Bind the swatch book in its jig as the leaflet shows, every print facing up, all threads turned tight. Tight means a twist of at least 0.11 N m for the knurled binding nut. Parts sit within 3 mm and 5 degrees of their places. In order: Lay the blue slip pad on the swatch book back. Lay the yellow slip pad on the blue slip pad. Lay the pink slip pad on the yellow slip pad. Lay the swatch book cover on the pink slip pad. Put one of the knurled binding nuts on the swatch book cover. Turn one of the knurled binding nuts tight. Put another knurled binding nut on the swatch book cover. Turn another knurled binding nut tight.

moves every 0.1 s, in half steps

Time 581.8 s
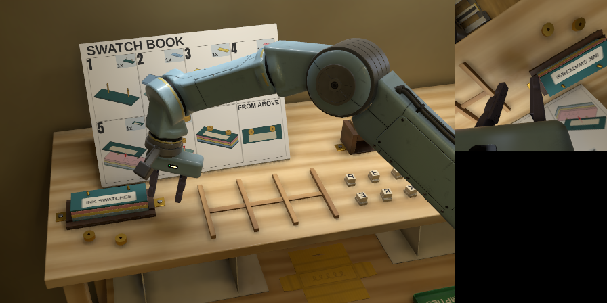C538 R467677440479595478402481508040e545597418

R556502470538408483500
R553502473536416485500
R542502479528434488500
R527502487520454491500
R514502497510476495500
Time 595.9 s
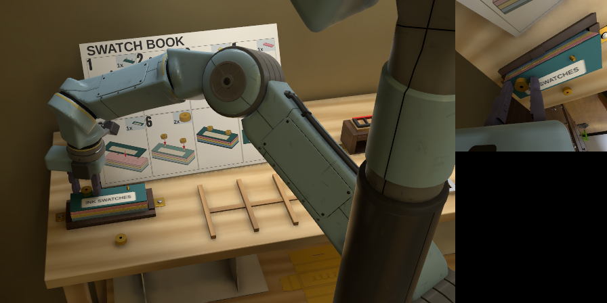C538 R436681447500600500599500490030e508601420

hold
hold
R496502499
R494502497500502500483
R496502499500504500500
R497500500500512500500e499504501
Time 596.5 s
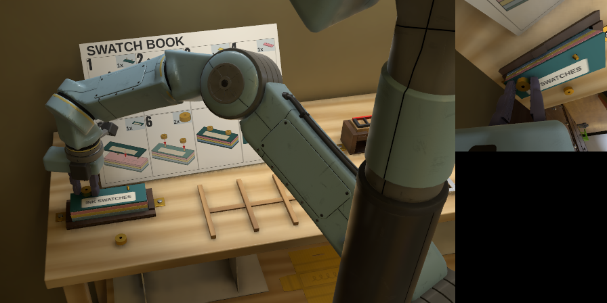C538 R435681447500600500599500488020e507601419

R497500497500536500500
R497500494500562500500
R494500492500584500500
R493500493500598500490
R493500493500602500500
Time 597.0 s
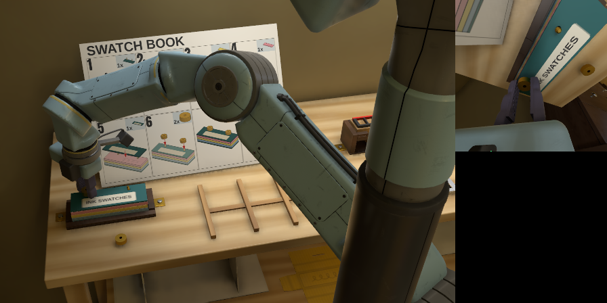C538 R434681445500600500574500432020e505600416

R491500495500604500500
R491500497499606499500
R490500499499608501500e485500486
R490500499500608500500e485502486
R490500502500606500500
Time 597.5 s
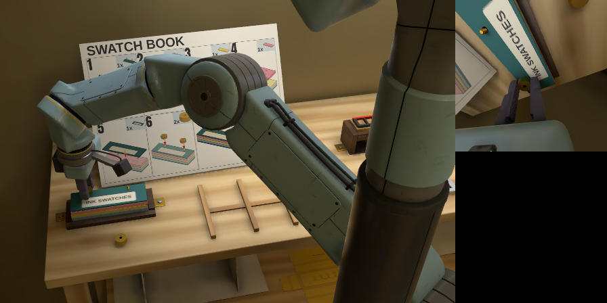C538 R432681445500600500492500400019e500599412

R492500503499606501500
R492500506499610501500
R493500507499612499500
R495500509497612500500
R497500509499612501500
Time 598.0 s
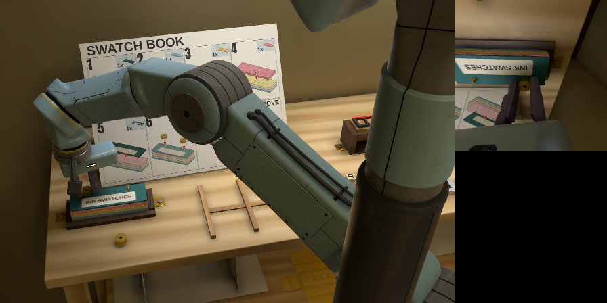C538 R430681446500600500406500465019e495601407

R497500509500612500500
R500500508500612500500
R503500508499612501500
R504500507499610501500
R506500508499612501500
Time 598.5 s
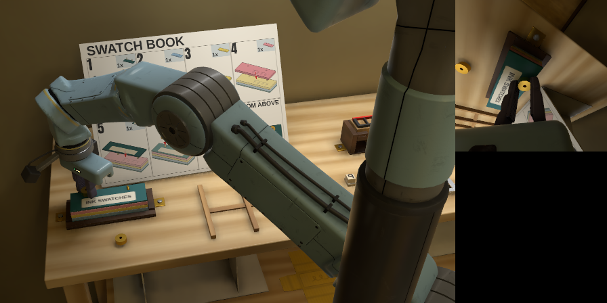C538 R430682449500600500417500556019e491602402

R506500506500610500500
R507500504500614500500
R510500501499612501500
R508500500499600501500
R507500498500578500500
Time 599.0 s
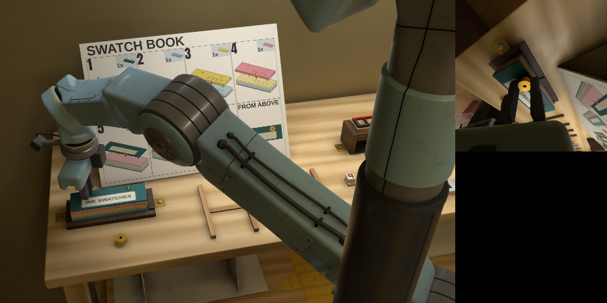C538 R432682450500600500516500599019e488602396

R504500498500550500511e497498494
R501500499500522500500
hold
hold
R500500503500490500500
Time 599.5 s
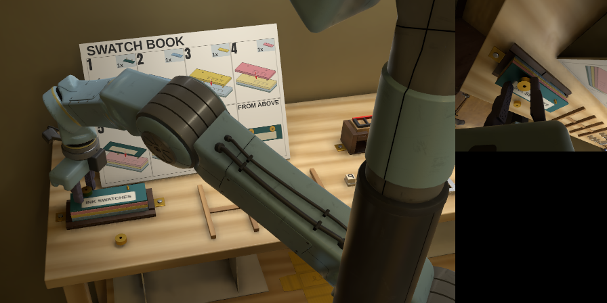C538 R433682450500600501538499592030e487601395

R499500507500474500500
R496500507500446500500
R490500505500414500500
R489500500500396500500
R489500497500390500500
